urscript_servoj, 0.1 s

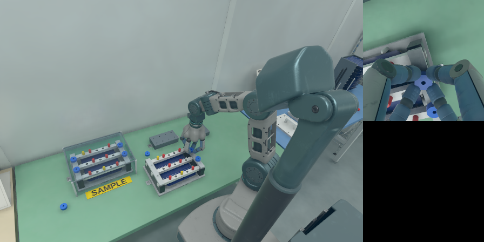R joints 65 -80 12 118 0 50 169, 449 -67 91, 0 0 -100, -90 -44 0, 19, tips 0 -19 156, 19 0 157, 0 20 157, -20 0 157. Torso joints 549. Base. Camera -150 453 921, 62 -45 -64, -52 -85 10
servoj([1.1405, -1.3980, 0.2056, 2.0669, 0.0006, 0.8711, 2.9411])
rq_move(224)
set_thumb([0.000, -0.019, 0.156])
set_index([0.019, 0.000, 0.157])
set_middle([0.000, 0.020, 0.157])
set_ring([-0.020, 0.000, 0.157])
set_torso([0.549])
set_base([0.000, 0.000, 0.0000])

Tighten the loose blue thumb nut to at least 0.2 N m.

servoj([1.1410, -1.3986, 0.2015, 2.0655, -0.0015, 0.8730, 2.9401])
rq_move(248)
set_thumb([0.000, -0.012, 0.153])
set_index([0.005, 0.001, 0.150])
set_middle([0.001, 0.006, 0.150])
set_ring([-0.007, 0.001, 0.150])
